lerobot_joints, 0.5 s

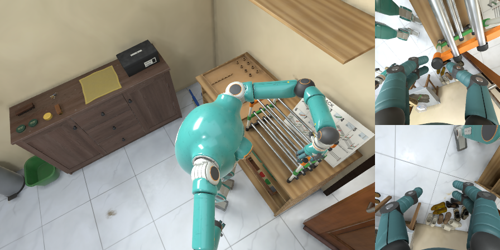R joints 51 86 -118 124 13 -34 26, 124 -393 636, -1 2 -100, 34 94 2, 59, tips 0 -39 145, 12 37 146, -12 37 146. L joints 108 41 -66 90 -77 100 94, 453 25 1063, -5 -1 -100, 95 32 -5, 35, tips 0 26 145, 12 -25 147, -12 -25 146. Torso joints 463. Base. Camera 216 -532 2115, -31 45 -84, 92 37 -14
{"right_j1.pos": 50.9, "right_j2.pos": 85.8, "right_j3.pos": -117.8, "right_j4.pos": 124.4, "right_j5.pos": 13.2, "right_j6.pos": -34.4, "right_j7.pos": 25.8, "right_grip.pos": 47, "right_thumb_x.pos": 0.0, "right_thumb_y.pos": -38.7, "right_thumb_z.pos": 145.3, "right_index_x.pos": 11.5, "right_index_y.pos": 37.5, "right_index_z.pos": 146.3, "right_middle_x.pos": -11.5, "right_middle_y.pos": 37.5, "right_middle_z.pos": 146.3, "left_j1.pos": 108.2, "left_j2.pos": 40.5, "left_j3.pos": -66.3, "left_j4.pos": 90.1, "left_j5.pos": -76.8, "left_j6.pos": 99.7, "left_j7.pos": 93.7, "left_grip.pos": 27, "left_thumb_x.pos": 0.0, "left_thumb_y.pos": 26.4, "left_thumb_z.pos": 145.5, "left_index_x.pos": 11.5, "left_index_y.pos": -25.3, "left_index_z.pos": 146.6, "left_middle_x.pos": -11.5, "left_middle_y.pos": -25.4, "left_middle_z.pos": 146.4, "t1.pos": 463.0, "forward.pos": 0.0, "left.pos": 0.0, "turn_left.pos": 0.0}

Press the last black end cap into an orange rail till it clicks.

{"right_j1.pos": 50.8, "right_j2.pos": 85.5, "right_j3.pos": -117.9, "right_j4.pos": 124.1, "right_j5.pos": 13.4, "right_j6.pos": -34.3, "right_j7.pos": 25.8, "right_grip.pos": 47, "right_thumb_x.pos": 0.0, "right_thumb_y.pos": -39.0, "right_thumb_z.pos": 145.3, "right_index_x.pos": 11.5, "right_index_y.pos": 37.8, "right_index_z.pos": 146.3, "right_middle_x.pos": -11.5, "right_middle_y.pos": 37.8, "right_middle_z.pos": 146.3, "left_j1.pos": 117.0, "left_j2.pos": 37.1, "left_j3.pos": -68.0, "left_j4.pos": 88.3, "left_j5.pos": -69.4, "left_j6.pos": 100.0, "left_j7.pos": 98.7, "left_grip.pos": 35, "left_thumb_x.pos": 0.0, "left_thumb_y.pos": 31.4, "left_thumb_z.pos": 145.5, "left_index_x.pos": 11.5, "left_index_y.pos": -30.6, "left_index_z.pos": 146.8, "left_middle_x.pos": -11.5, "left_middle_y.pos": -30.6, "left_middle_z.pos": 147.0, "t1.pos": 463.7, "forward.pos": -0.1, "left.pos": 0.1, "turn_left.pos": 0.0}
